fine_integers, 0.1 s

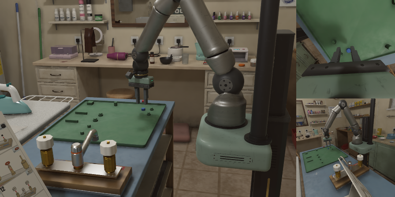R 426 -159 60, 0 1 -100, 96 -27 0, 32. Base. Camera 48 1176 538, 24 -92 -32, -97 -24 -3
42593,-15866,6028,-25002,-18893,-38,3176,0,0,0

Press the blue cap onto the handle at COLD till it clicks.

42831,-18139,5632,-25038,-18922,-29,3176,3,6,0
